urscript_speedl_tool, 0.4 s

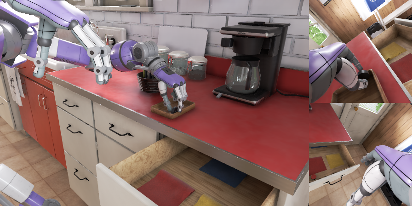R -138 105 389, 0 100 0, 99 0 -14, 96, tips 15 -12 123, 21 106 124, 4 106 125, -13 107 122. L 66 318 727, 17 97 -17, -71 24 67, 15, tips 15 -26 124, 15 -68 126, 6 -44 74, -10 -40 66. Camera 1260, 0 38 92, 100 0 0

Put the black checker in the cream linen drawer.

speedl(in_tool([0.000, 0.000, 0.000, 0.00, 0.00, 0.00]), a=5) # right
rq_move(0) # right
set_thumb([0.000, 0.000, 0.000]) # right
set_index([0.000, 0.000, 0.000]) # right
set_middle([0.000, 0.000, 0.000]) # right
set_ring([0.000, 0.000, 0.000]) # right
speedl(in_tool([0.000, 0.000, 0.000, 0.00, 0.00, 0.00]), a=5) # left
rq_move(234) # left
set_thumb([0.000, -0.014, -0.001]) # left
set_index([0.000, 0.017, 0.000]) # left
set_middle([0.000, 0.000, 0.000]) # left
set_ring([0.000, 0.000, 0.000]) # left
